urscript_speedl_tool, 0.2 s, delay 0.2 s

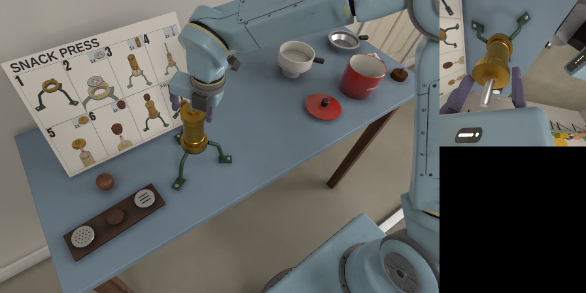R -4 476 427, 0 100 0, 93 0 -37, 72. Camera 678, 4 81 59, 100 -5 0

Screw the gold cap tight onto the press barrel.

speedl(in_tool([0.040, -0.001, 0.004, 0.01, 0.01, -1.10]), a=5)
rq_move(0)
